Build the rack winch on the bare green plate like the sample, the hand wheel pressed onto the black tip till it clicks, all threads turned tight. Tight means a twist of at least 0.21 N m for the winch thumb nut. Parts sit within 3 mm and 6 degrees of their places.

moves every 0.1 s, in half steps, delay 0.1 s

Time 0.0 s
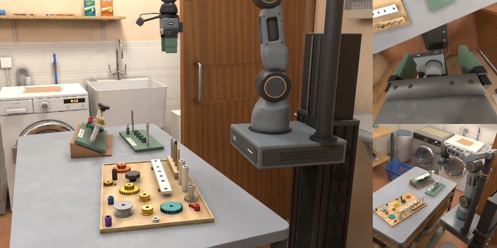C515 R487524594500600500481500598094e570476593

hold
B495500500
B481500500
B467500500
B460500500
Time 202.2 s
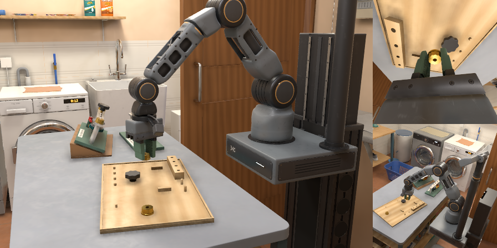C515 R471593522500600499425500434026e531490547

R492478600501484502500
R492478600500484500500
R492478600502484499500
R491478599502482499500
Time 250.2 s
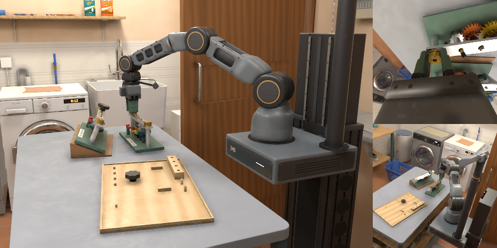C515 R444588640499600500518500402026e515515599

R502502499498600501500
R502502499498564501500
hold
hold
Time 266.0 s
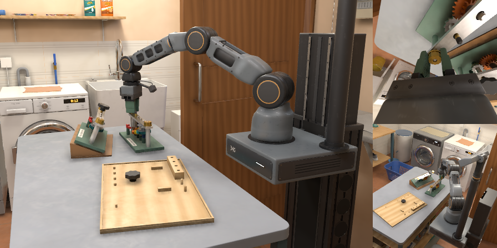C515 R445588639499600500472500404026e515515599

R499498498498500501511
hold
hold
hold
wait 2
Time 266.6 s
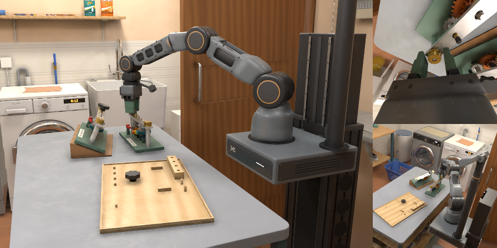C515 R444588639499600500472499404037e515515599

R501500502500494500500
R501500502500456500500
R500500500500414500500
R500500500502394499500
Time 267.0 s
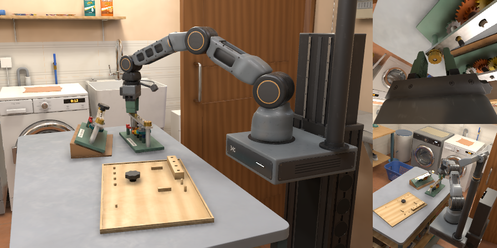C515 R445588639499600499506499400037e515515599

R500500500503392500500
R500500500501392502500
R500500500500394500500
R502500499502392499500
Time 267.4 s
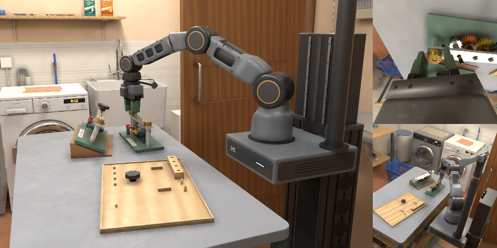C515 R445588640499600500577501436037e515515599

R500500500502392499500
R500500500500392500500
R500502500500394500500
R500500500503392500500
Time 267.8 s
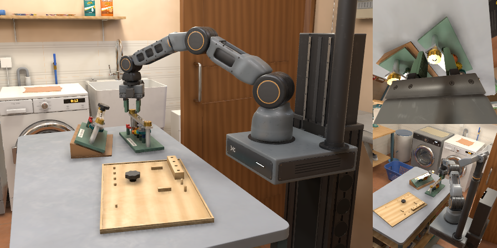C515 R445588640499600499597501523037e515515599

R500498500503392500500
R500498500500394500500
R500500500500392500500
R500502500502392499500
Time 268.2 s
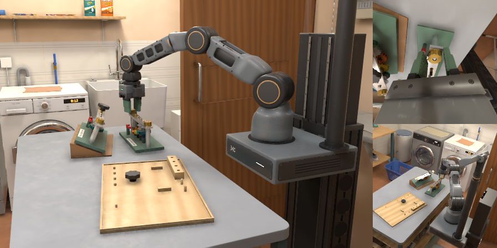C515 R445588640498600499558502581037e515515599

R500500500502392499500
R500500500502394499500
R500500500501392502500
R499500498501392502500
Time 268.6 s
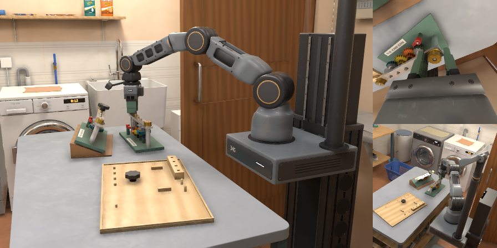C515 R444588639498600499470500595037e515515599

R500498500502392499500
R500500500502392499500
R500500500500394500500
R500500500501392502500
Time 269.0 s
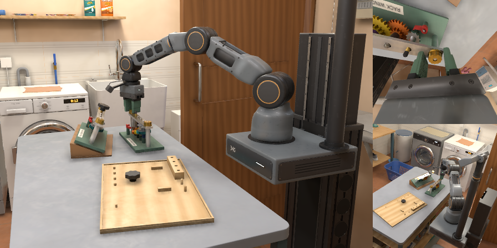C515 R445588639499600499409499542037e515515599

R500500500501392502500
R500498500502394499500
R500500500502392499500
R500500500501392502500
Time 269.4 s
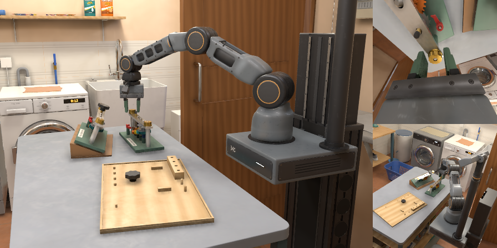C515 R444588639499600499407499463037e515515599

R502500499501400502500
R500500500500438500500
R500500500500478500500
R500500500
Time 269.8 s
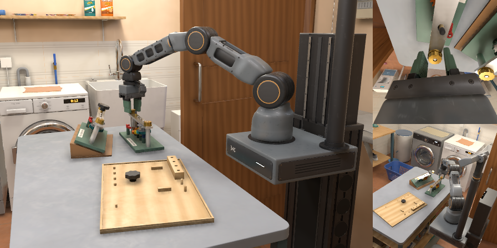C515 R444588639498600499428498431037e515515599

R500498500500500500463
hold
hold
hold
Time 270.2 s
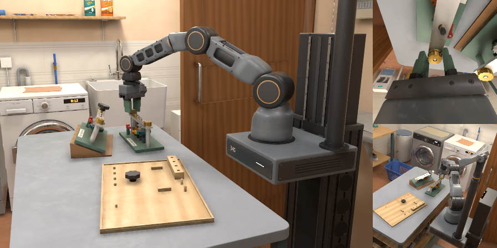C515 R444588639499600499428498431027e515515599

hold
hold
R500500500500508500500
R500500500500546500500
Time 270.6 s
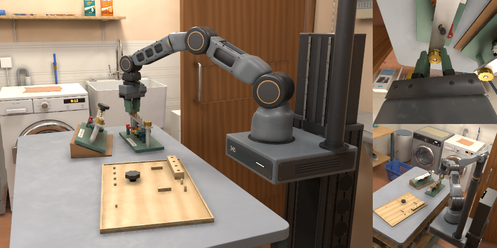C515 R444588639499600499423498436026e515515599

R500500500500586500500
R500500500500606500500
R500500500500608500500
R502500499497608500500
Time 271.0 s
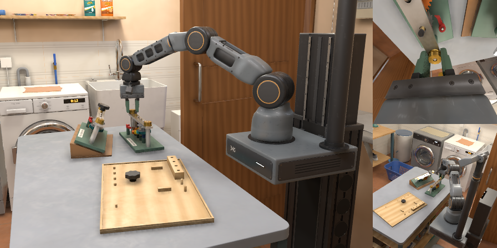C515 R444588639499600500400499499026e515515599

R502500499497608500500
R502500499498608501500
R502500499499606498500
R502500499497608500500
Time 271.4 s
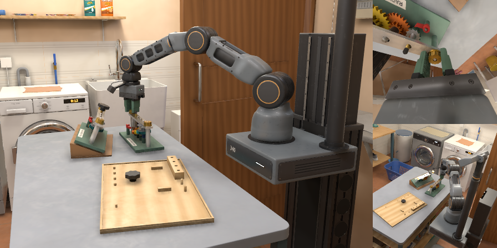C515 R444588639499600500431499572026e515515599

R502500499497610500500
R502500499497608500500
R502500499497608500500
R502500499497610500500
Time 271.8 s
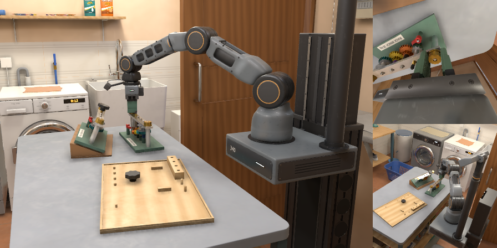C515 R444588640499600500516500599026e515515599

R502498499497608500500
R502498499497608500500
R502498499498608501500
R502498499498608501500
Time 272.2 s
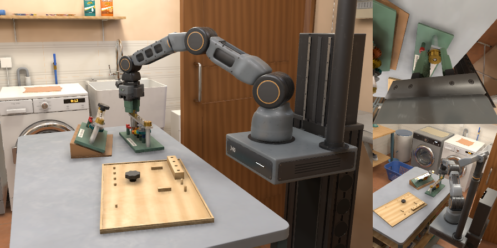C515 R444588640499600500578500563026e515515599

R502498499497608502500
R502498499497606502500
R502498499498608501500
R502498499498608501500
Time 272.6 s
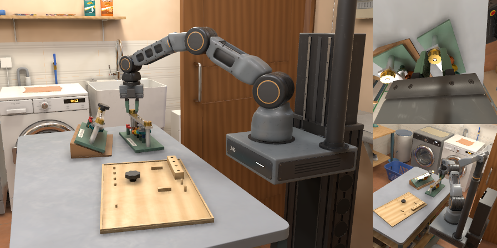C515 R444588640499600500597501476026e515515599

R502498499498608501500
R502498499498610501500
R502498499498608501500
R502498499498608501500
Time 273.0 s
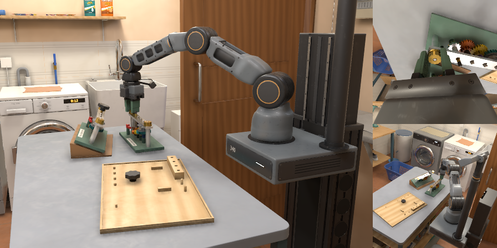C515 R444588640499600500549500413026e515515599

R502498499497610500500
R502498499497608500500
R502498499497600500500
R502498499500562500500
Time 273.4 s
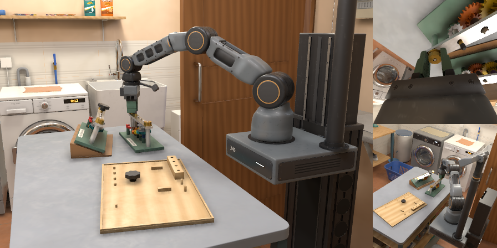C515 R444588640499600500481500402026e515515599

R502498499500522500500
hold
hold
R502498499500500500511
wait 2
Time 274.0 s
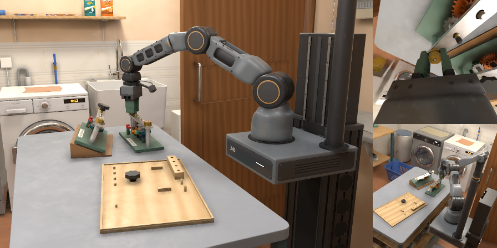C515 R444588640499600500471500404026e515515599

hold
hold
hold
R500500500500474500500
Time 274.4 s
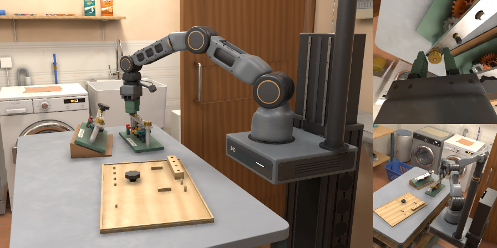C515 R445588639499600500471500404037e515515599

R500500500500432500500
R500500500500404500500
R500500500500396500500
R500500500502394499500
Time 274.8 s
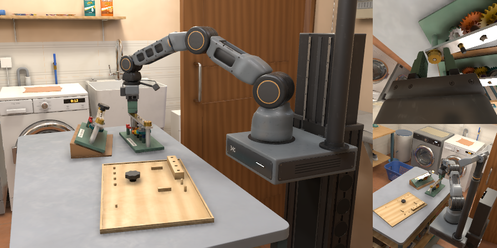C515 R445588639499600499543500410037e515515599

R500500500503394500500
R500500500501394502500
R500500500500394500500
R500500500502394499500
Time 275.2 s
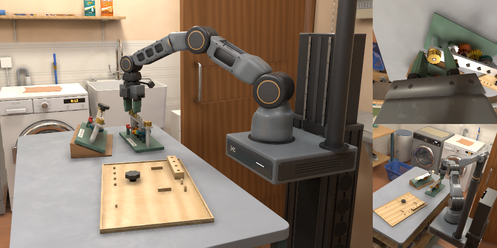C515 R445588639499600499595501469037e515515599

R500500500502396499500
R500498500500396500500
R500500500500394500500
R500500500503392500500
